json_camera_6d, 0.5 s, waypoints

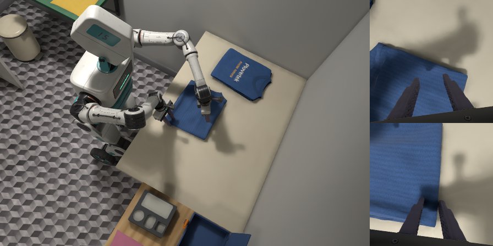R -83 -10 1754, 29 47 83, -49 82 -29, 35. L 133 -43 1696, 15 44 89, 0 90 -44, 55. Base. Camera 2405, 9 -40 -91
{"right": {"position": [-0.083, -0.010, 1.754], "rotation": [0.821, 0.325, -0.469, -0.491, 0.821, -0.291], "gripper": 0.035}, "left": {"position": [0.133, -0.043, 1.696], "rotation": [0.988, -0.065, -0.137, -0.002, 0.896, -0.444], "gripper": 0.055}, "base": [0.000, 0.000, 0.000]}

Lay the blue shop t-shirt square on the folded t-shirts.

{"right": {"position": [-0.083, -0.009, 1.756], "rotation": [0.822, 0.326, -0.466, -0.492, 0.819, -0.295], "gripper": 0.035}, "left": {"position": [0.113, 0.003, 1.694], "rotation": [0.948, 0.112, -0.297, -0.229, 0.888, -0.398], "gripper": 0.048}, "base": [0.000, 0.000, 0.000]}
